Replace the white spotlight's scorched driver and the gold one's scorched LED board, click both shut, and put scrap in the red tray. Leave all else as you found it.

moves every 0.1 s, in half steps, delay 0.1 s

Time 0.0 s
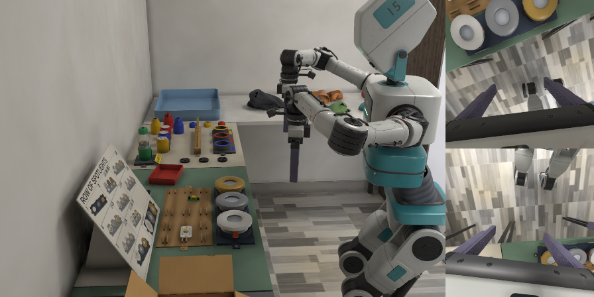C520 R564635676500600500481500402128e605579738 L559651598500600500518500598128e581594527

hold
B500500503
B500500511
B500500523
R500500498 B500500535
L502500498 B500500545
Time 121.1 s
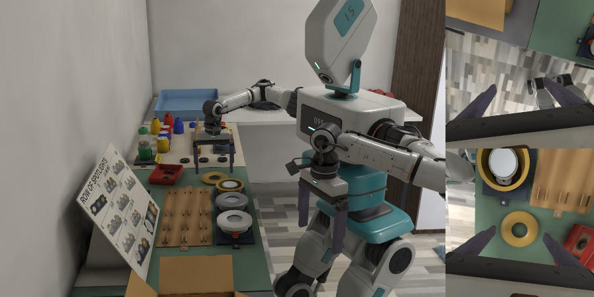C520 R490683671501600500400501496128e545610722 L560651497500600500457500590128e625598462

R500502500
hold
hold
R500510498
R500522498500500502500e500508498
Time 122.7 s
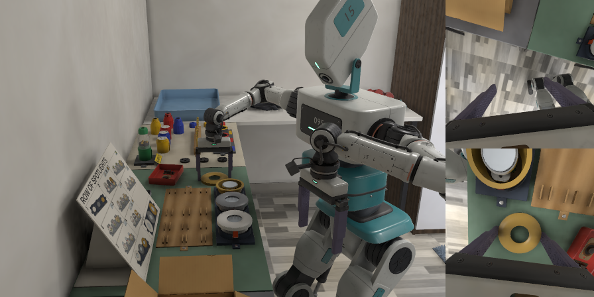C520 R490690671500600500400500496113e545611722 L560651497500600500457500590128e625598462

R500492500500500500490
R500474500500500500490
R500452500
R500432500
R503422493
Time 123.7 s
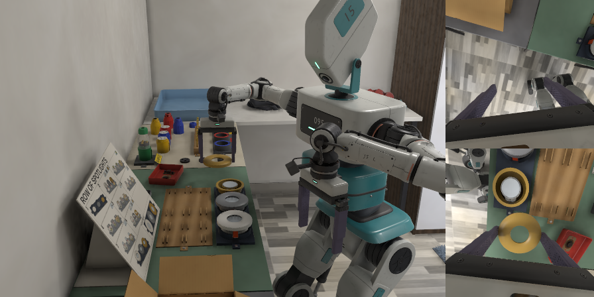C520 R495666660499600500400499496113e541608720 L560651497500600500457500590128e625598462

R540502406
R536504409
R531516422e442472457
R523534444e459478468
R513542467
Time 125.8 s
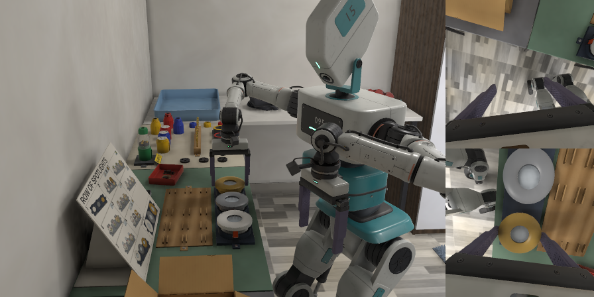C520 R506678634500600500400500496113e520600707 L560651497500600500457500590128e625598462

hold
hold
hold
R500520500
R500512500
R500506500
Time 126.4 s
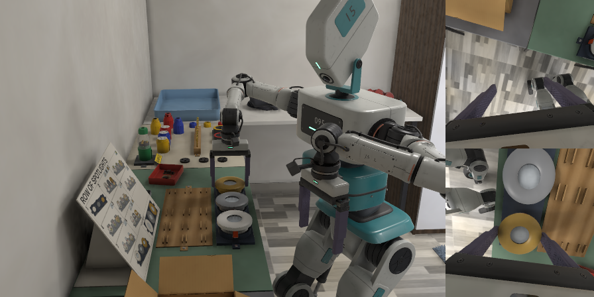C520 R506679634499600500400499496113e520601707 L560651497500600500457500590128e625598462

R500500500
R500498500
R500498500500500498515
hold
hold
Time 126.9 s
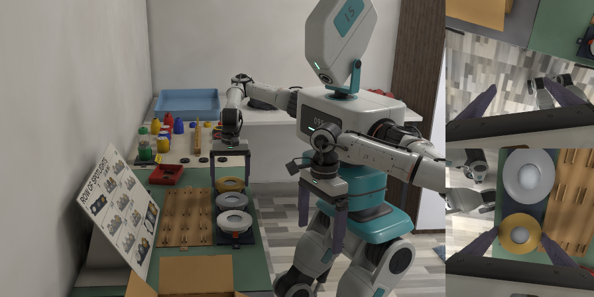C520 R506679634499600500400499496113e520601707 L560651497500600500457500590128e625598462

hold
R500496500
R500484500
R500468502
R509448506
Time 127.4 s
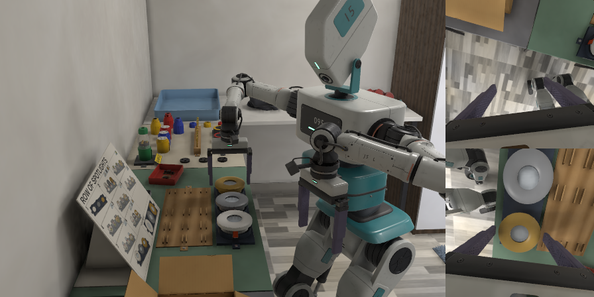C520 R506676634500600500400500496128e520600707 L560651497500600500457500590128e625598462

R517432513
R532424524
R543426532
R549432537
R546442535
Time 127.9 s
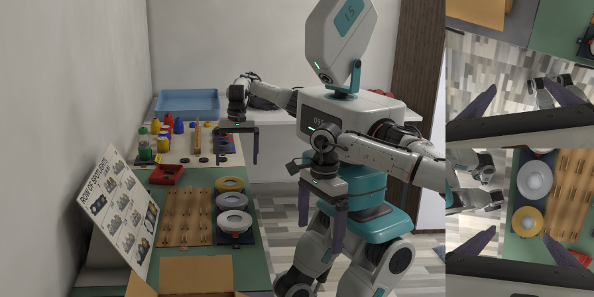C520 R513657640499600500400499496128e527600712 L560651497500600500457500590128e625598462

R534456526
R520470516502500498500
R510486508
hold
R500500500
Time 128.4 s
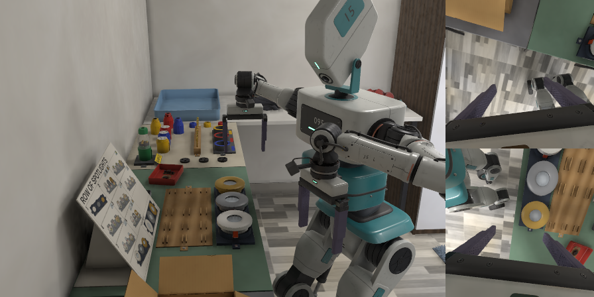C520 R520649645500600500400500496128e532602716 L560651497500600500457500590128e625598462

hold
hold
hold
hold
hold
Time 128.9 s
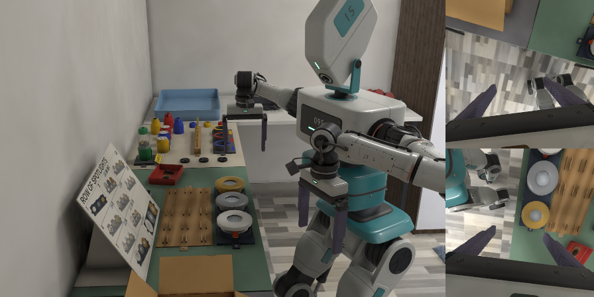C520 R520648645500600500400500496128e532602716 L560651497500600500457500590128e625598462

hold
hold
hold
hold
hold
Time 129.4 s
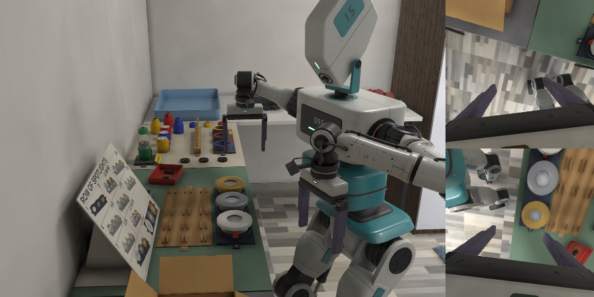C520 R520648645500600500400500496128e532602716 L560651497500600500457500590128e625598462

done
